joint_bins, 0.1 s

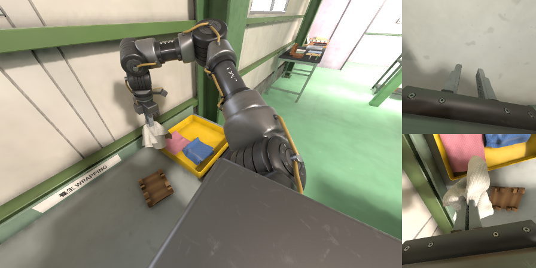R joints 123 42 -122 96 -75 18 59, 557 -368 246, 10 0 -100, -99 14 -10, 3. L joints 123 60 -121 131 -78 10 129, 394 385 182, 1 0 -100, 47 88 1, 31. Torso joints 722. Base. Head -58 42. Camera 94 -73 624, 39 -63 -67, -85 -53 0

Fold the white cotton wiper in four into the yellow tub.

126 123 130 128 129 129 120 0 128 127 128 129 128 128 129 71 128 128 128 128 128 128
